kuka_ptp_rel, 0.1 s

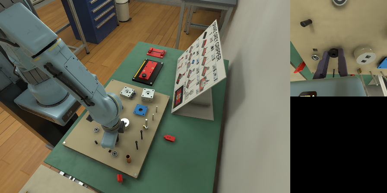R joints 26 34 18 120 -29 34 -17, 486 -91 18, 0 0 -100, -27 96 0, 24. Torso joints 522. Base. Camera 712 -303 602, -26 58 -77, 92 38 -2

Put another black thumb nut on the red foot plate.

PTP_REL {A1 0.48, A2 -1.33, A3 1.40, A4 -0.41, A5 -0.07, A6 2.31, A7 -1.46}
GRIP(0.0)
